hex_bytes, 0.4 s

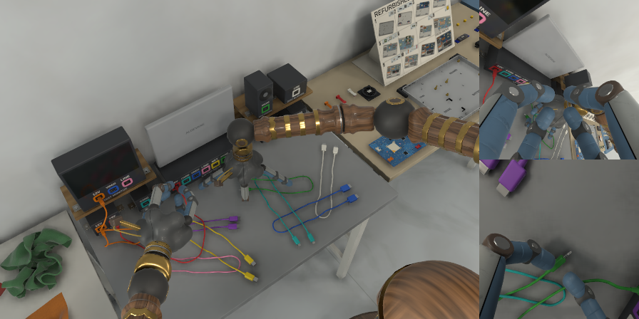R -37 1168 766, 1 100 0, -1 0 100, 22, tips 0 -21 163, 146 0 157, 0 21 162, -146 0 158. L -212 886 569, 5 25 97, -31 -92 25, 25, tips 0 22 179, 22 0 179, 0 -22 179, -22 0 179. Base. Camera 1184, -4 80 60, 100 5 0

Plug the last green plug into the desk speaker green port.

7F98098C8800800800E3A8008008008008008008008008008008008007FB801801800800800DF8800800800800800800800800800800800800800800800
